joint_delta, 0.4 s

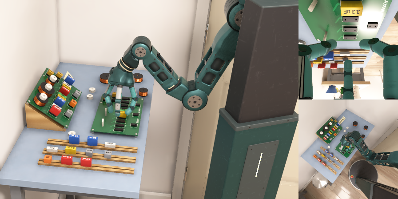R joints -67 14 124 -1 -104 -142, 177 370 82, -35 16 -92, -78 -59 19, 49, tips 0 -33 152, 29 17 152, -27 16 152. Torso joints 678. Base. Camera -1089 795 949, 79 -33 -52, -35 -93 7

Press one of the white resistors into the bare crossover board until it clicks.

R357517442434534617501t500500501i500500500m499501501
